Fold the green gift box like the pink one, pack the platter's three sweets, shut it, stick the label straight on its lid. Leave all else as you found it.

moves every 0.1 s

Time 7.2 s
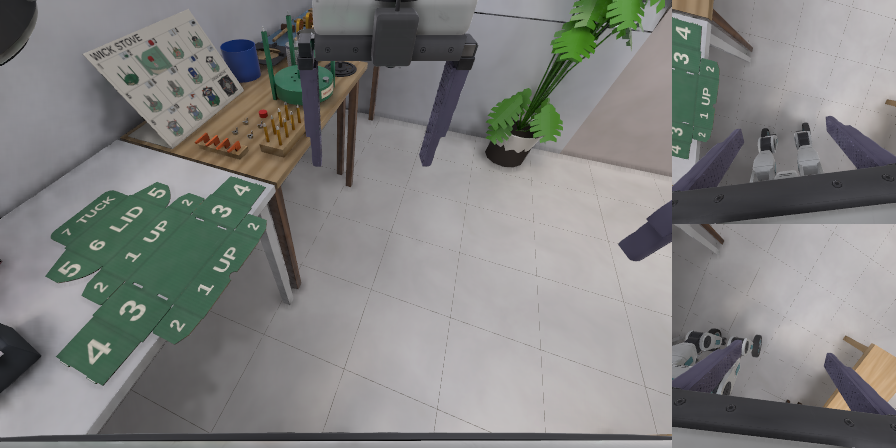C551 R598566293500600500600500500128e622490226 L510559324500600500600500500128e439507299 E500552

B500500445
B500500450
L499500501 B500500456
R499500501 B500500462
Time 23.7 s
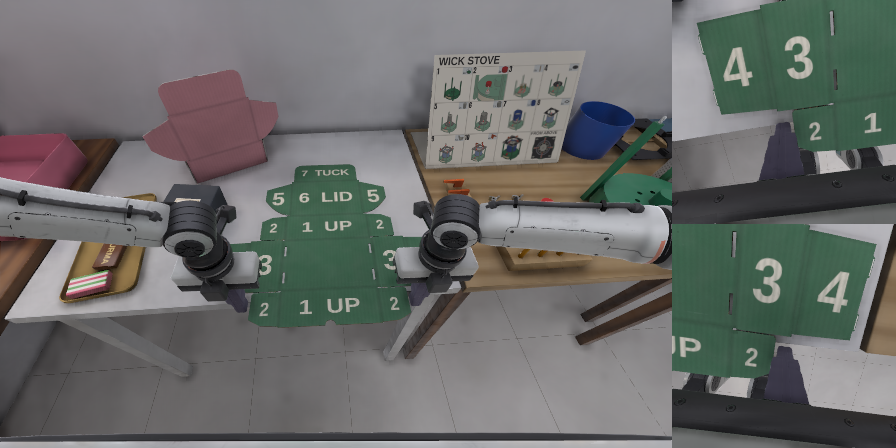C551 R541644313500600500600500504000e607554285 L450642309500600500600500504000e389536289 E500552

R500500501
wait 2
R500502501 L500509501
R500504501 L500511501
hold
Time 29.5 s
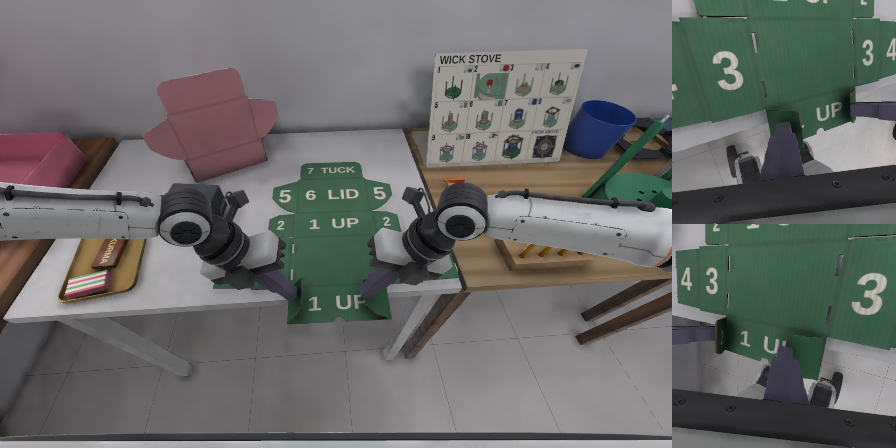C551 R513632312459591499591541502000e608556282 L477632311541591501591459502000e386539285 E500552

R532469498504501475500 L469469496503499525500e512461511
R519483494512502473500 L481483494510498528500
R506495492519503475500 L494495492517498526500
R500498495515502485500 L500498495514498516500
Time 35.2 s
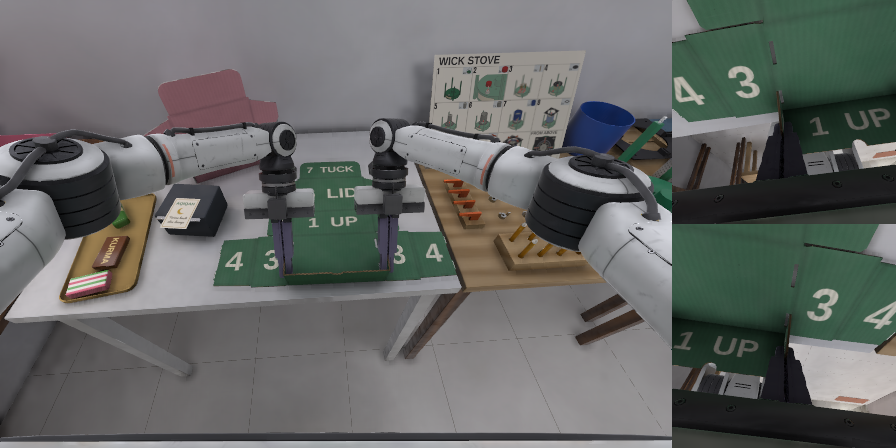C551 R525630324502584445600500504002e566554302 L473631322502584445600500504002e428549304 E500552

R501505494509501500500 L500503495509500501500
R501506491513501500500 L500503493514501501500
R501506488518500501500 L500504491518501501500e467480493
R501506487520500501500 L500504489521500501500e470477493
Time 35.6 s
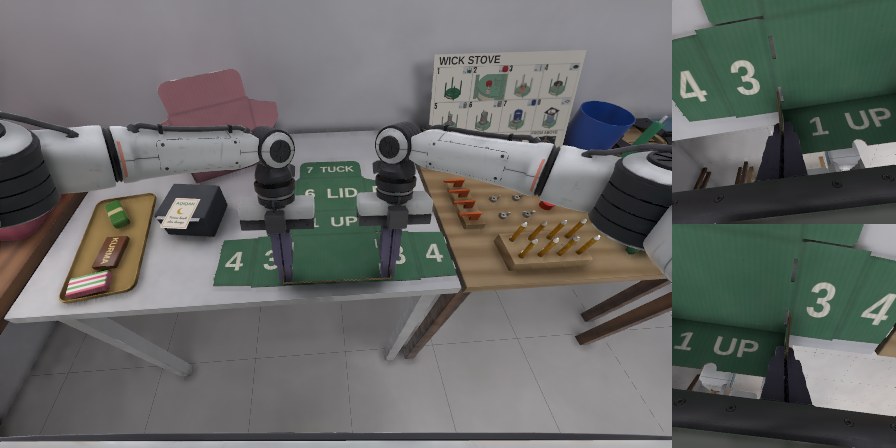C551 R526630322501592461600500504002e582551299 L473631320501592461600501503002e415542302 E500552

R502507486523500500500 L500505488524500501500
R502508484527501500528 L500506487527501501528
R501506487519501501500 L500504489519501500500
L500502494507500499500
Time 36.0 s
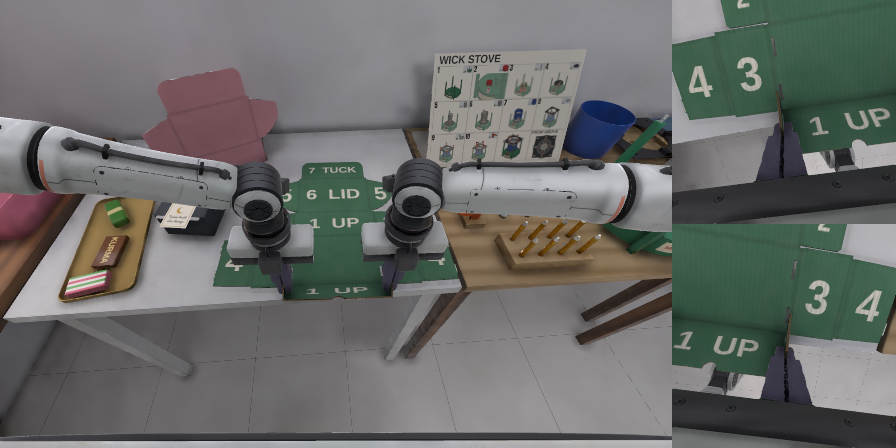C551 R526631316500600500600500502002e596549294 L473632314500600500600500503002e406534299 E500552

R500502499500500500500
R500502499
L500500499
hold
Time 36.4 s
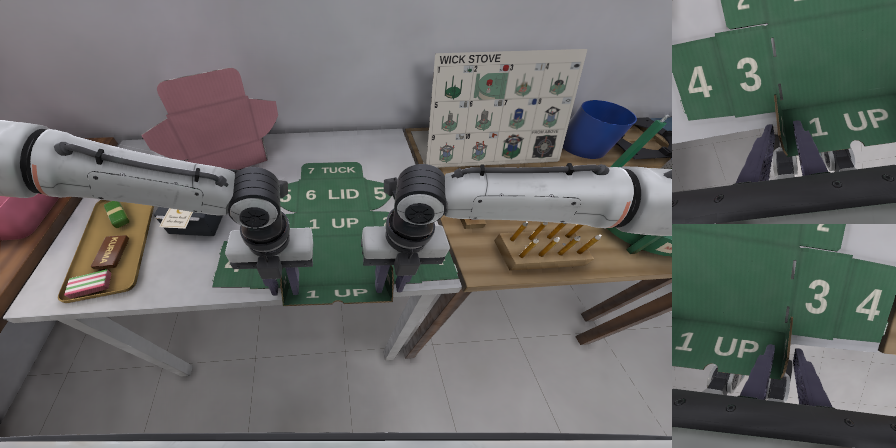C551 R526632315500600500600500502030e596549294 L473632314500600500600499503030e406534299 E500552

hold
R502484520500500500530 L497484520500500500530
R505469539500500500540 L493469539500500500540
R514473541500500501529 L483473539500500499529
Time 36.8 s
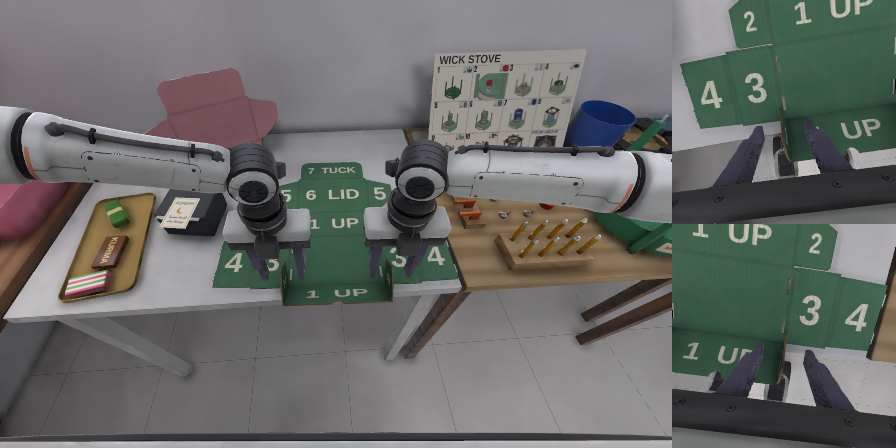C551 R527625324500600500600500502070e595546295 L472625322500600500600500503070e405531298 E500552

R527488532 L471488529
R542504522500500502500 L457504519500500498500e473500485
R552515516500500503500 L448515513500500497500
R556521513500500504500 L443520510500500496500
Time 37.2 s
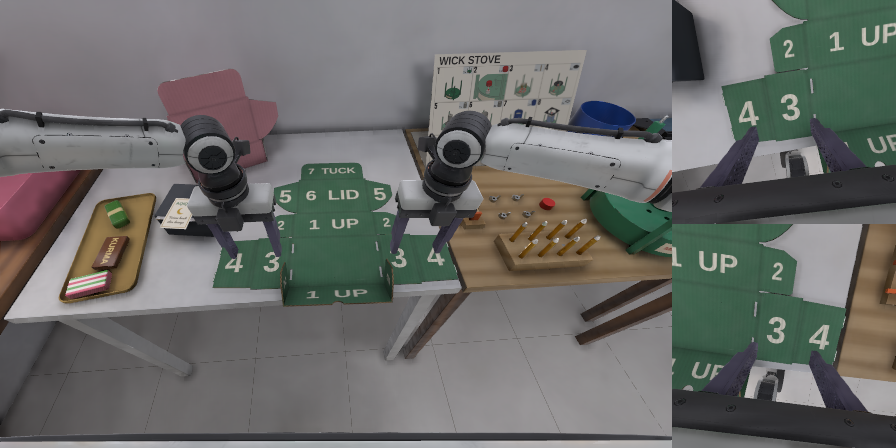C551 R544626334496600499600504502081e604545289 L454626332504600500600496503080e394532292 E500552

R553519512500500503500 L447519508500500497500
R533512507 L467512505501500498500
R510504503501500500500
R500500500501500500500
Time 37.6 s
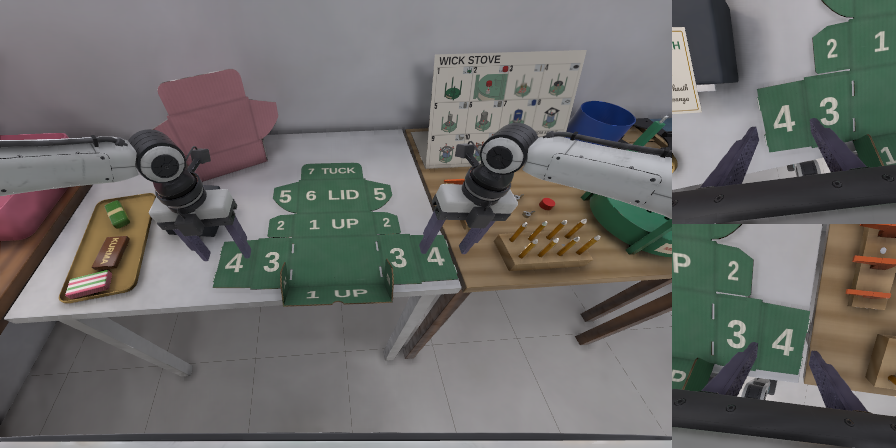C551 R558631337493600500600507503081e611547283 L439631334508600500600492503080e385535285 E500552

L501500500500500501500
R500503501 L500503500
R499518504 L500518503e506506505
R497533506500499500500 L500532504500499500500e510513508
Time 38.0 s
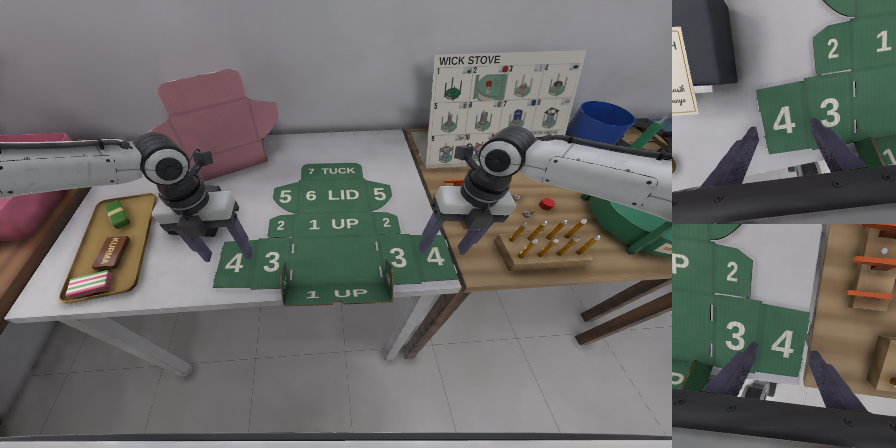C551 R558632338493600500600507503081e610549283 L440633335507600500600493503080e386537286 E500552

R498529505 L500528503e508513506
R498515502 L501515501e504508503
R496507501 L505506500e503503503
R492506500e497501503 L508506500
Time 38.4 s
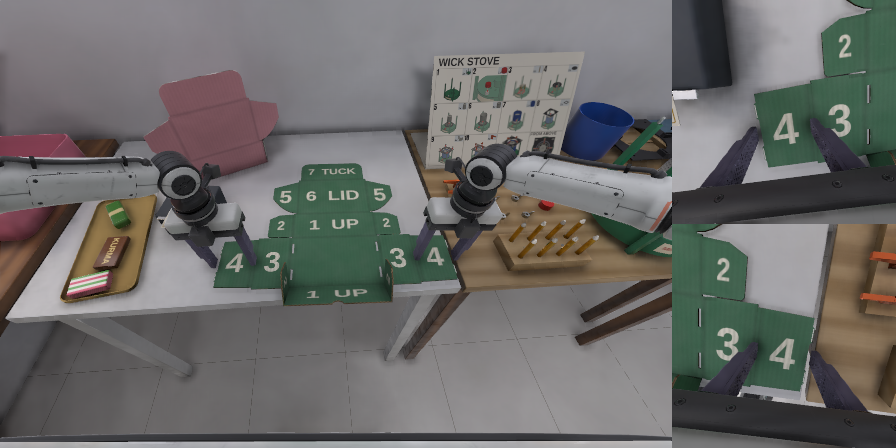C551 R558641340495600500600505503081e608552286 L440641336506600501600494504081e389539289 E500552

R492506500 L509505500
R492505500
R492502500 L508501500
R492498500 L508497500
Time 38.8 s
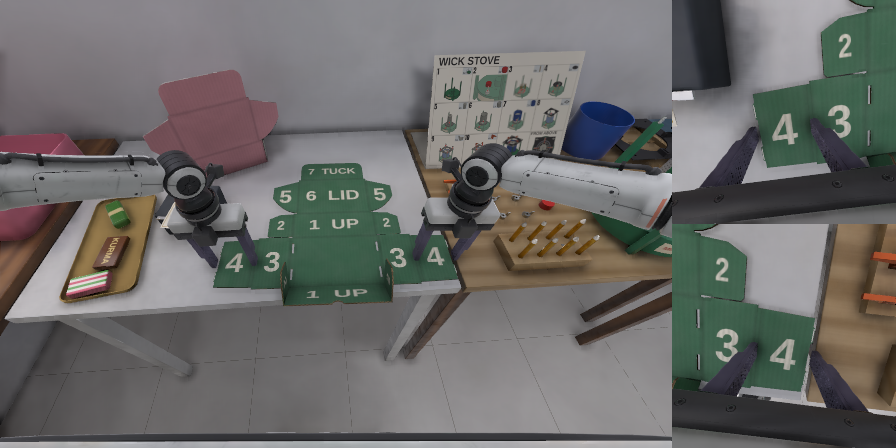C551 R557641340496600500600504503081e607551286 L441641336504600500600496504081e390539289 E500552

R493492500 L506491500
R494486500 L506485500
R491482499 L508482500
R488481499 L511481500
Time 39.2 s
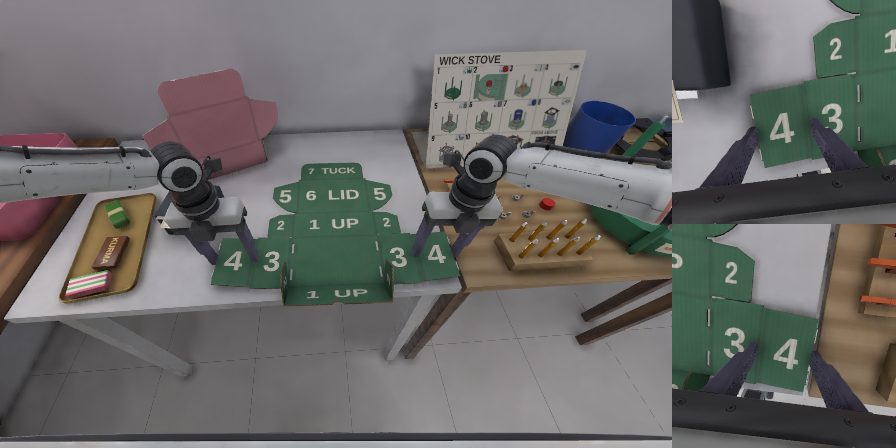C551 R556636339495600500600505503082e608549286 L442636336505600500600495504081e389537288 E500552

R485481499 L514481501
R482482499 L517482501
R479484499 L520484501
R477487499 L522487501
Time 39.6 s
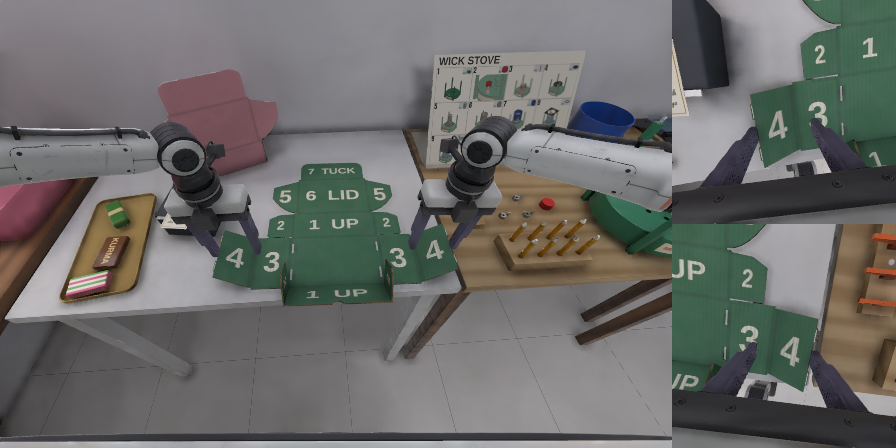C551 R552628340496600500600504503082e606546288 L446629336504600500600496504081e390534290 E500552

R476491499 L524490501
R481496499 L519496501
R508510500 L492509500
R532524501e519506484 L467524499
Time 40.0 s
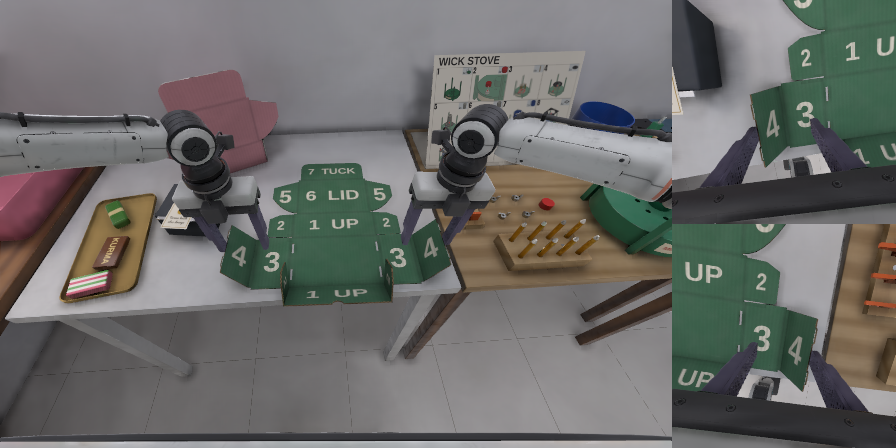C551 R549626340496600500600504503081e605546288 L448626336505600500600495504080e391533290 E500552

R528536501 L471536499
R512537500 L488538499e499514499
R502526499 L498525500e504509503
hold
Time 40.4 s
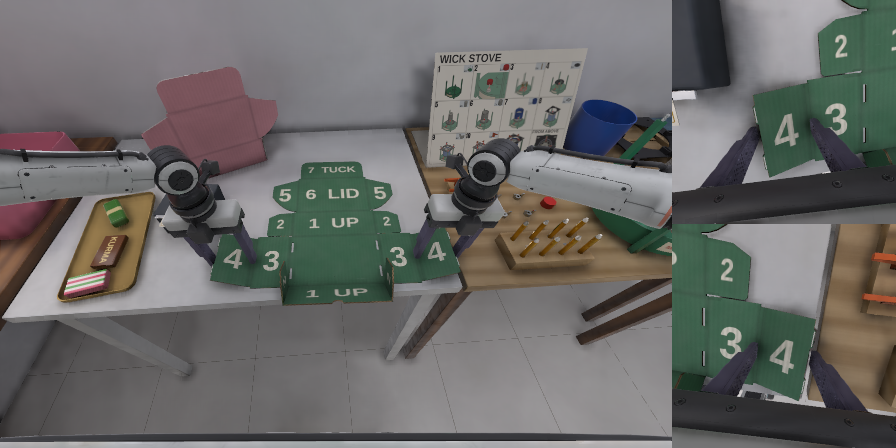C551 R557639339493600499600507503081e608550284 L440639335507600500600493503080e389538287 E500552

hold
R500500500 L500500499
hold
hold
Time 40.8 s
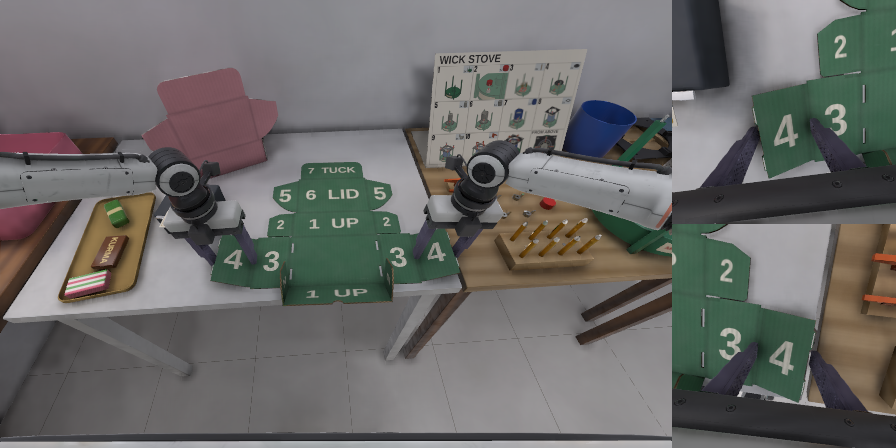C551 R557640339493600500600507503081e608551285 L441640335507600500600493503080e388539287 E500552

hold
R495496500500500501500 L505495500500500499500
R490492500500500502500 L510491501500500498500
R491492499500500502500 L508492501500500498500
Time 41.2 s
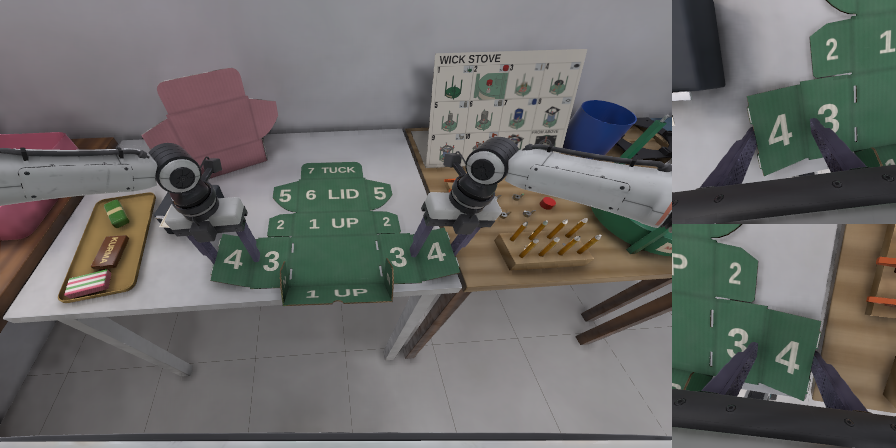C551 R555638339491600500600509503081e608550285 L443637336509600500600491503080e389538288 E500552

R495493499500500502500 L505494500500500498500
R491488499499500504500 L509489500500500496500
R487482499499500507500 L514482500500500493500
R482479499500500510500 L518479500500500490500
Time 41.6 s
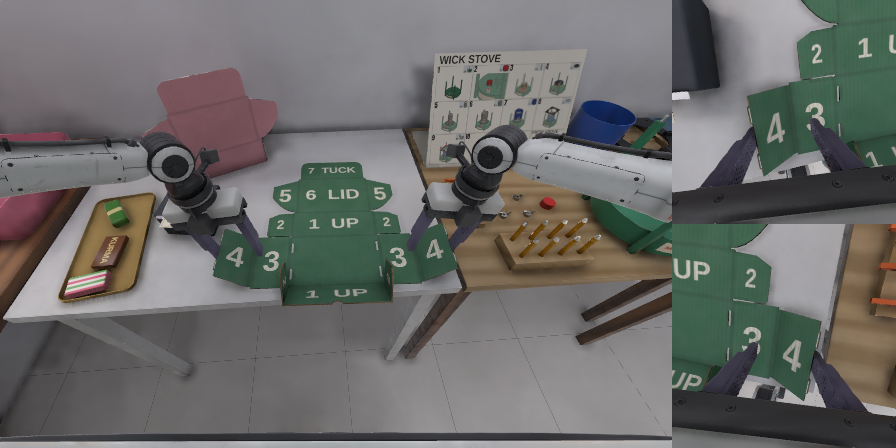C551 R551631339484599499599516503081e609549284 L447631336516599500599484504080e387537287 E500552

R480480499500500511500e505496496 L520479501501500489500
R478482499499500511500e503495498 L522482501501500489500
R477486499499500511500 L523486501500500489500
R477491500500500511500 L523491501500500489500
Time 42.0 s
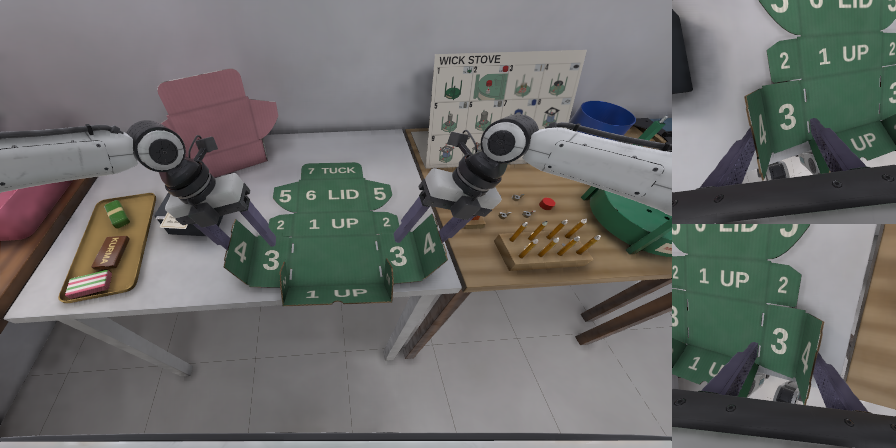C551 R542625339470595499595530503081e611548283 L455625336530595501595470503080e385537284 E500552

R478494500500500511500 L523495501501500489500
R477498499499500512500 L523499501501500488500
R476502499499500512500 L523502501500500488500
R475507499500500509500 L524506501500500491500e505508504
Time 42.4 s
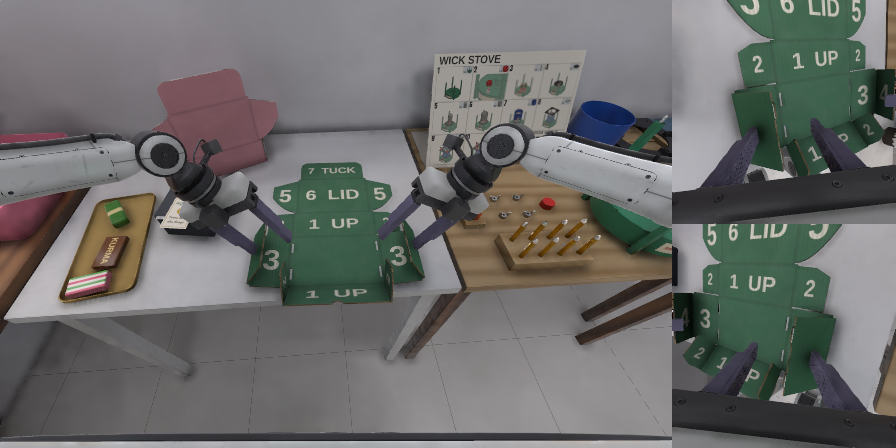C551 R533624339455589498589545503081e610552282 L465624336545589502589455503080e384541284 E500552

R475510499500500506500 L526509501500500494500
R478513499 L523513501
R482516499 L517517501
R487518499 L512518500
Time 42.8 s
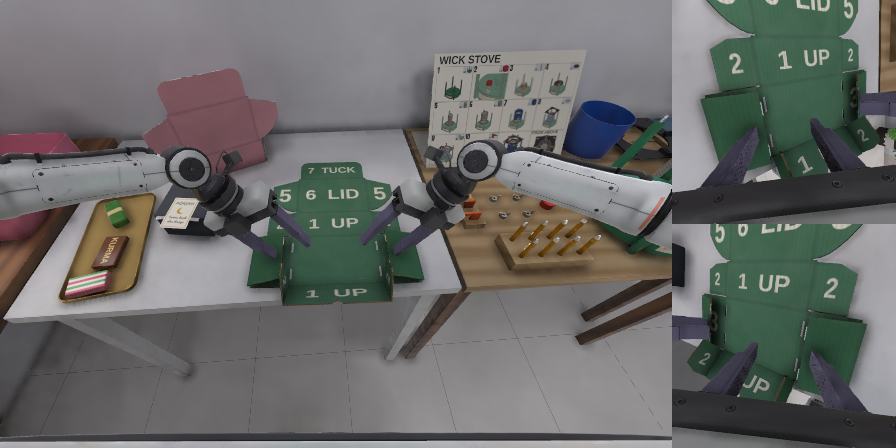C551 R522630338450587498587550503081e606556285 L475630337550587501587450503080e389544288 E500552

R493518499 L507517500
R497511500 L504511500
R500502500 L500502500
R509486500 L490486499
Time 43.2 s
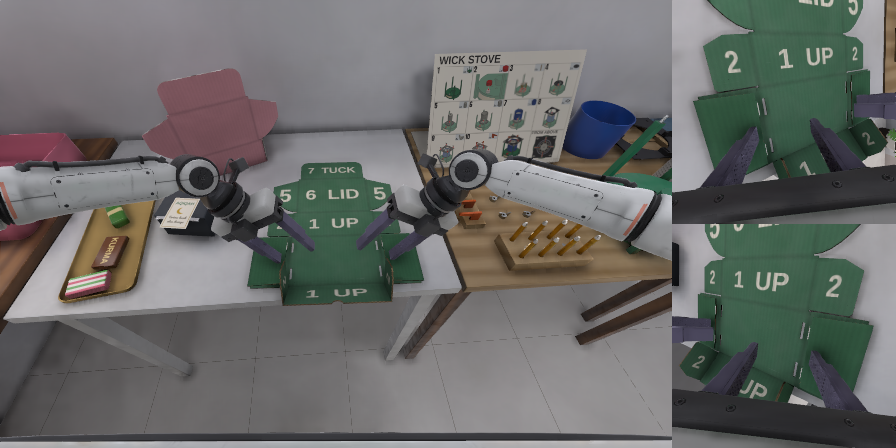C551 R521632338450587498587550503080e604558285 L476632337550587501587450503080e391547288 E500552

R521473501500500499500e515482494 L478473499500500501500
R536476502501500489500 L465477498500500510500
R542490501501499480500 L459489498499500519500
R535510502500500479500 L465510499499500522500e510483510
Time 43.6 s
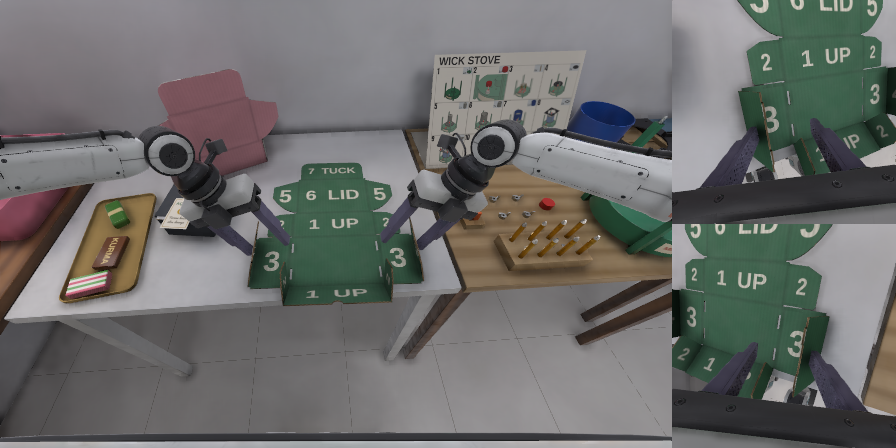C551 R535625339464593499593536504081e609550284 L463625336537593502593463503080e386539286 E500552

R524526502500500481500 L477526500499500520500e520493517
R510534501501500484500 L490534500499500516500e523503518
R500534500501500487500 L499535500499500513500e526509518
R495526500500500491500 L504526501500501509500
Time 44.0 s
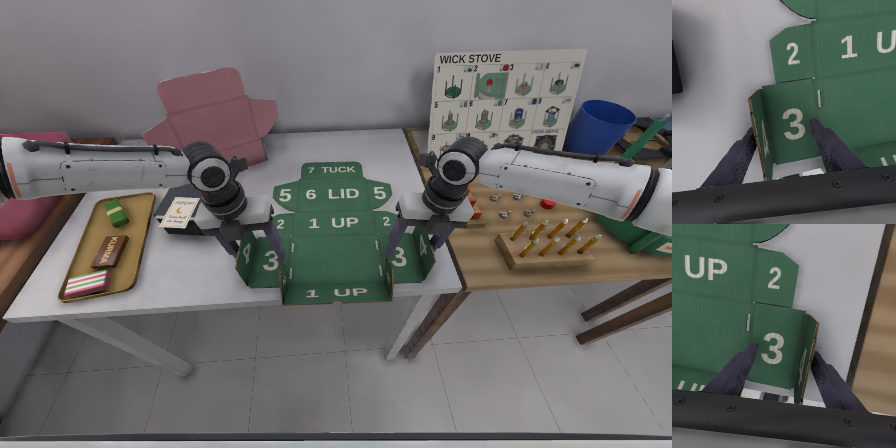C551 R540639339489599500599511504081e602551289 L457639336511599500599489503080e396539293 E500552

R493516500500500494500 L507516501500500506500
R492508499 L508508500
R489506498 L511506499
R488505498 L511505499
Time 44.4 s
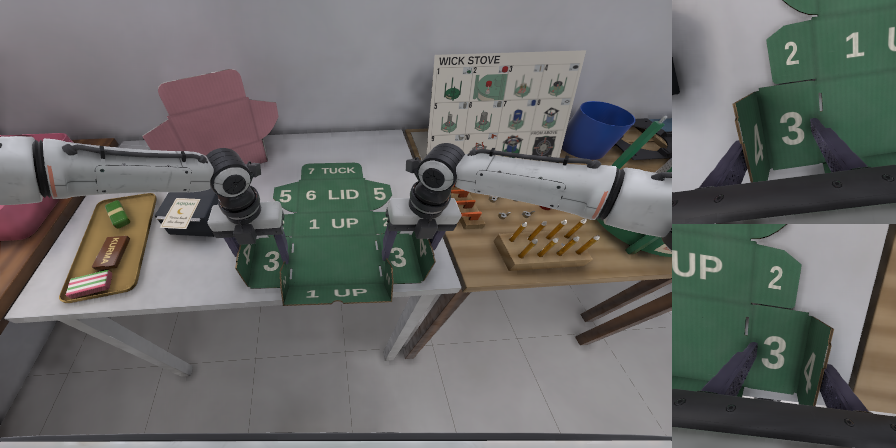C551 R539641339497600500600503503082e596552293 L459641337504600500600496504081e402540297 E500552

L510504499500501496500
R491501498 L508500499
R492497499 L508496499
R494490499 L505489500
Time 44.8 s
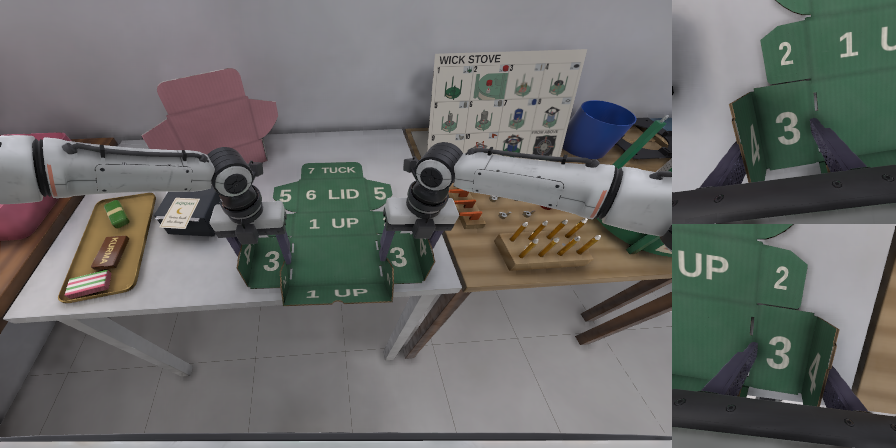C551 R537640339495600499600505503081e596552293 L460640336505600500600495503081e402540296 E500552

R493482499 L507482500
R490478499 L510478500
R486478499e499488503 L512477500
R482477499 L516478501
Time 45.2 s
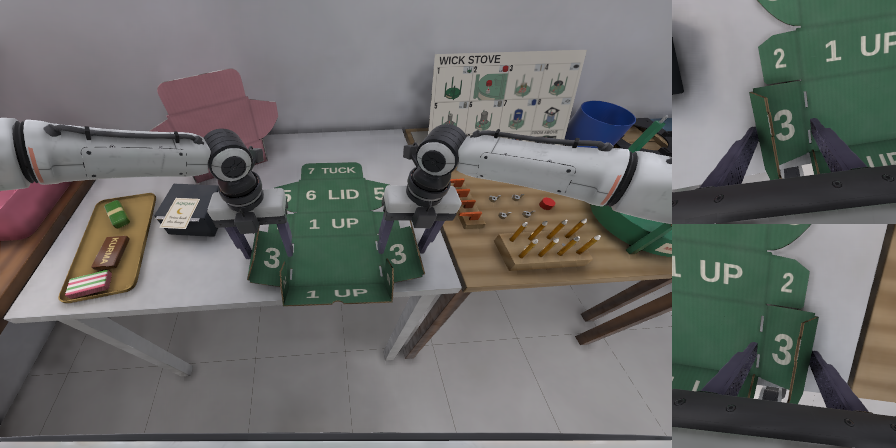C551 R535631339495600500600505503082e596549294 L462631336505600500600495504081e402536296 E500552

R479478499 L521478501
R475481498 L525481501e511490505
R478486498 L522485500e509490504
R505492500 L494492500
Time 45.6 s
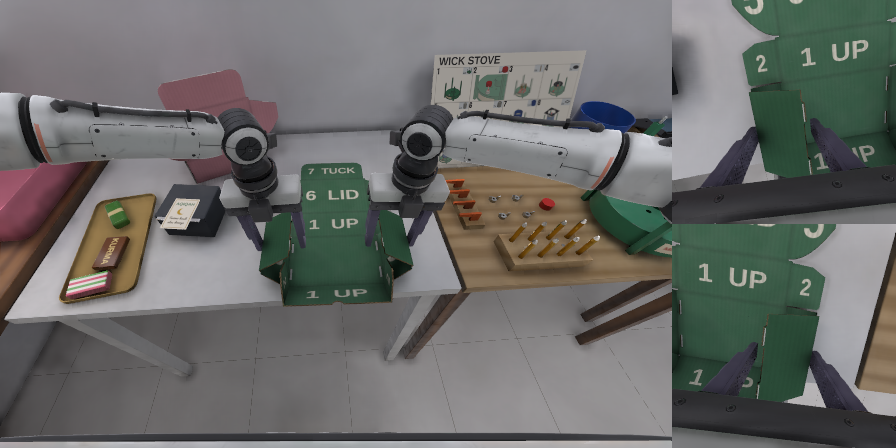C551 R528624338494600500600506503081e592545296 L470624336506600500600494503080e406532298 E500552

R531496504 L468496502
R529494519 L470494516
R513492534 L484492533
R502494547 L494494546
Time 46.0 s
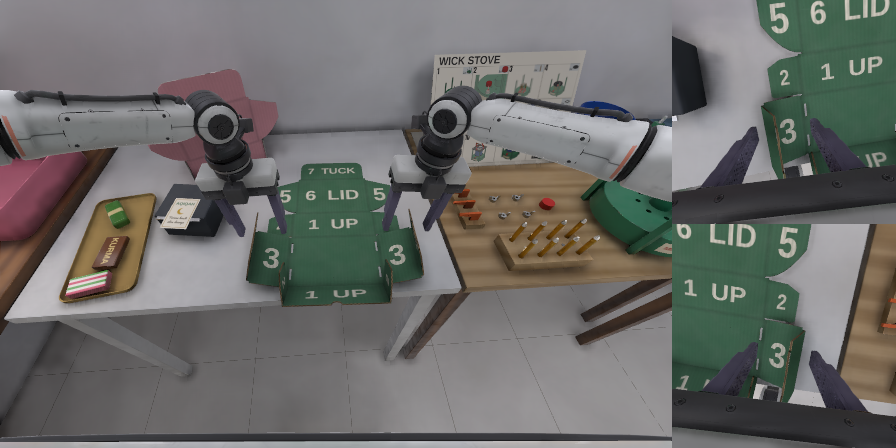C551 R538621349493600499600507503081e595545295 L459621346507600500600493503080e401532296 E500552

R500497550500500499460e463497517 L496497549500500501460e530505515
R511500536501500496460e473495512 L486500535500500504460e523502510
R522502518502500493460 L476503517501500507460
R518502507502500494500 L483502505501500506500
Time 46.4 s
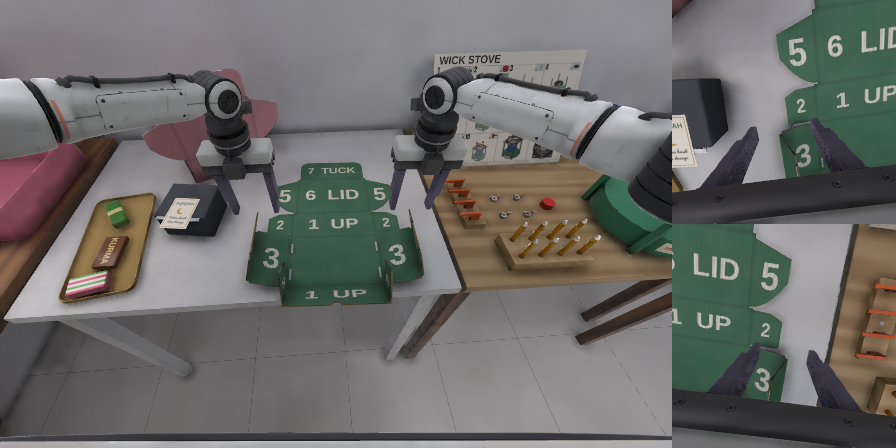C551 R543622362499600500600501503061e585543300 L453622359501600500600499503072e410534300 E500552

R506501502501500498460 L494501501
R500501500500500500460 L499500500500500501460
R500501500500500500460 L500500500500500500460
R500500500 L500500500
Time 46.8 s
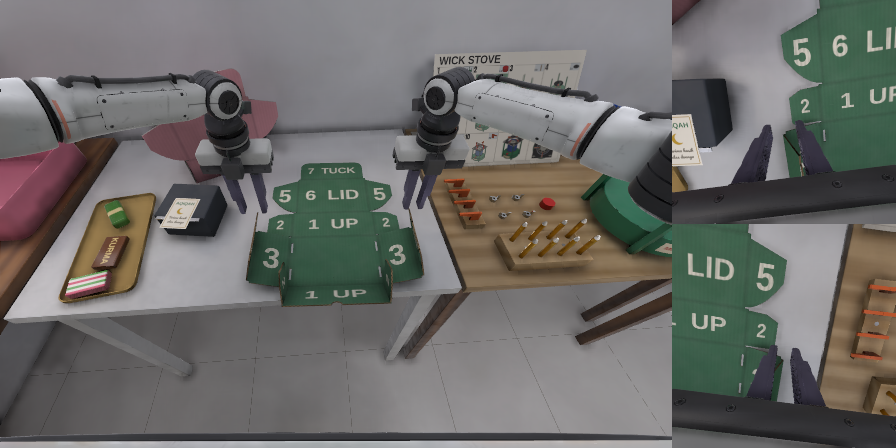C551 R544622362500600500600500503011e585543300 L452622359500600500600500503025e410533300 E500552

hold
hold
hold
R500517500 L500517500
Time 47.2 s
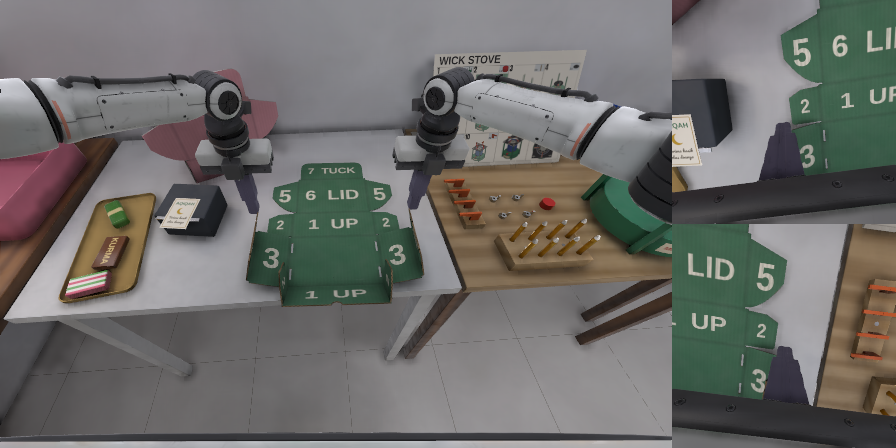C551 R544622362500600500600500504000e585543300 L452622359500600500600500503000e410534300 E500552

R499535499 L499535500
R499542499 L499543500
R499538500500501500500 L499539501
R499527499 L501527500e508513501
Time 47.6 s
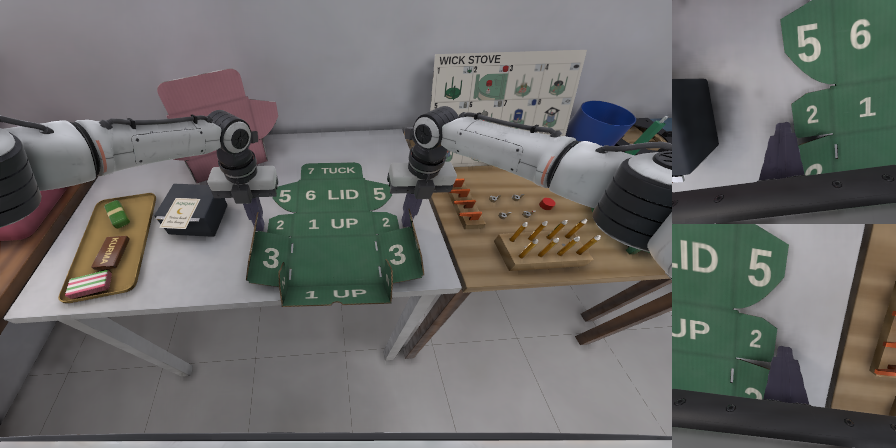C551 R543640362500600500600500503000e581552299 L452640359500600499600500503000e413543301 E500552

R499515499 L501514501
R496506500 L505505501
R492502500 L508502500
L507501500
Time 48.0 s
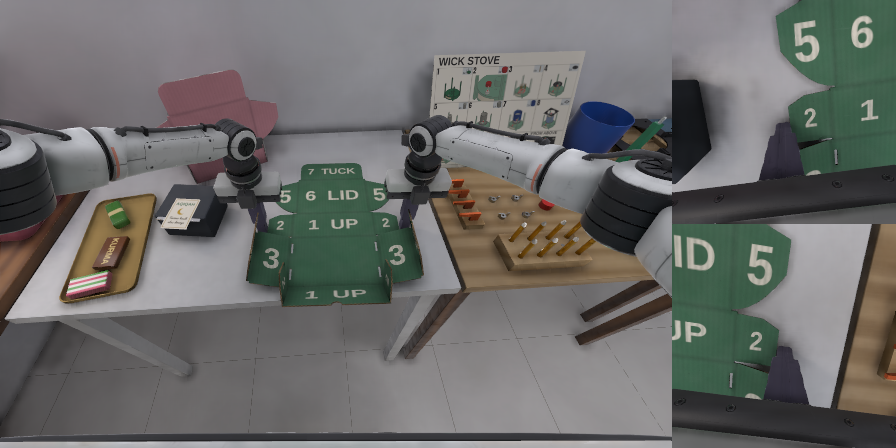C551 R542642362500600500600500502000e579554300 L453642359499600500600501503000e416545302 E500552

R494501500
R495499500 L502498500
R495495500 L503495500
R495490500 L504490500
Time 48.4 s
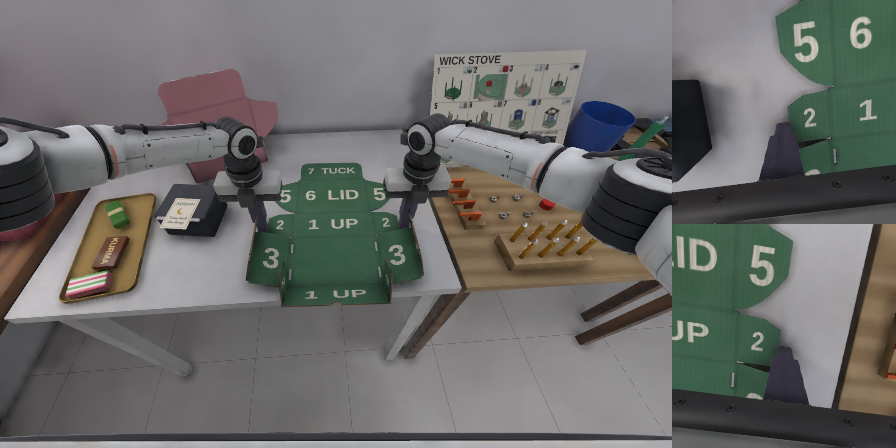C551 R542641362501600500600499502000e579554299 L453641359499600500600501503000e416545301 E500552

R494487500 L506487500
R492486499 L507485500
R491485499 L509485501
R488484500e498490503 L511485501
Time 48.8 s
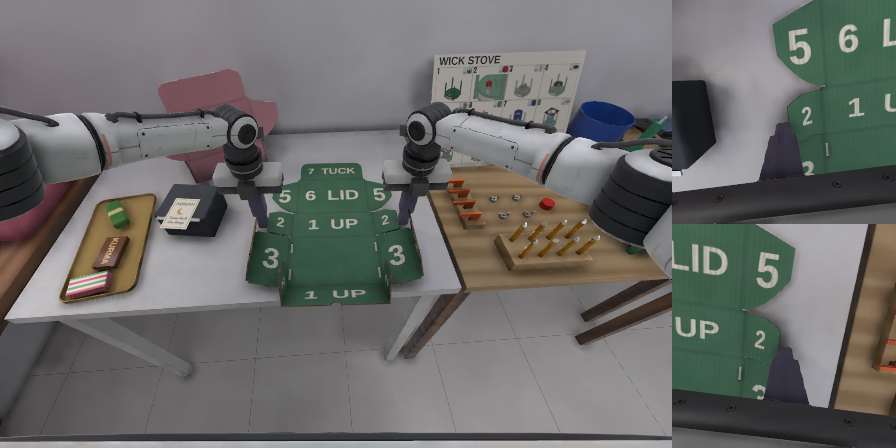C551 R540635362501600500600499502000e580551300 L455635359499600500600501503000e415542302 E500552

R486485500 L513486500
R485488499 L515488500
R487492499 L512491500500500498500
R503501500500499505500 L496500500500500495500
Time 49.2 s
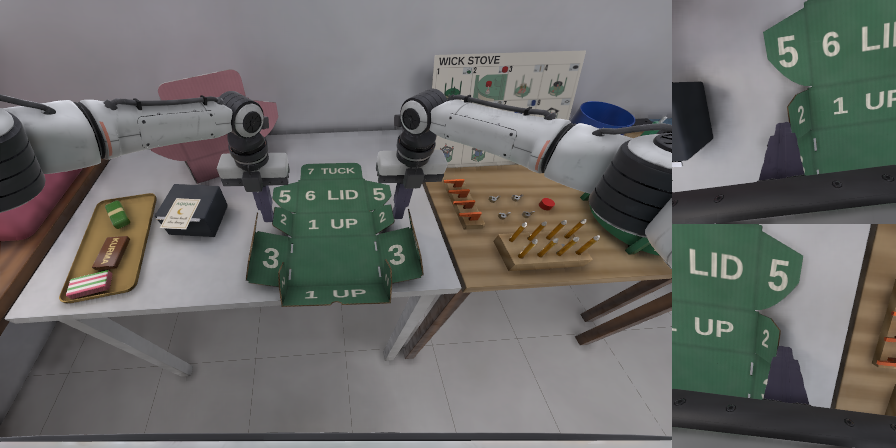C551 R537630362500600500600500503000e578548301 L459630360500600500600500503000e416539302 E500552

R519511500499499508500 L480511499500500492500e475504491
R519525500499500506500 L481524499500500494500
R508531500 L492532500
R502523500 L498523500
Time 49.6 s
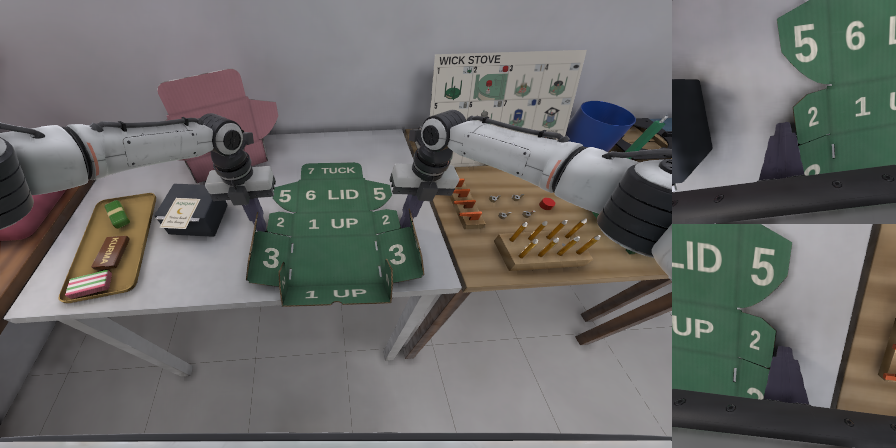C551 R543641361493600499600507503000e583553298 L452641359507600500600493503000e411544300 E500552

L499508500
hold
hold
R496499500 L505498501
